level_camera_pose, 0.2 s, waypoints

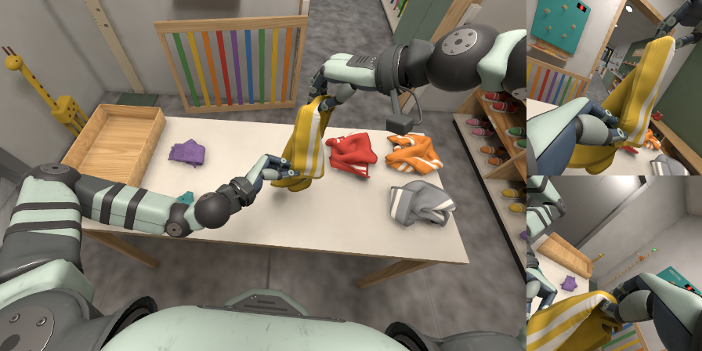R 100 294 337, -28 94 20, -76 -34 55, 0, tips 20 34 104, 19 50 107, 3 44 105, -11 39 102. L 70 449 293, 98 21 7, 6 3 -100, 0, tips 12 -32 106, 17 -45 106, 2 -41 107, -11 -38 102. Base. Head 5 58. Camera 686, 0 85 53, 100 0 0
R525574334472594520424466555000t500500500i500500500m500500500r500500500 L517612323598521507506503400000t500500500i500500500m500500500r500500500 B500500500 E500500

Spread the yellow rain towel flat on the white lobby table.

R525574335473594521425466557000t497529484i497479491m501492496r500501500 L513611327595532501499505400000t504465482i499519492m502512493
